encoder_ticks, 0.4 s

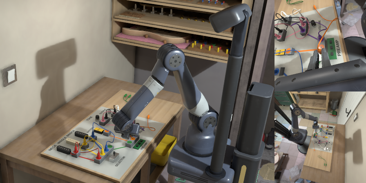R joints -45 37 101 143 -74 -34, 370 128 89, 13 -69 -71, -98 -18 0, 11. Torso joints 508. Base. Camera -272 1505 1035, 37 -82 -43, -90 -43 5
1536,2474,3200,3674,1204,1656,11,508,0,0,2048

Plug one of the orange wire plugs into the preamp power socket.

1577,2460,3234,3646,1236,1648,0,508,0,0,2048
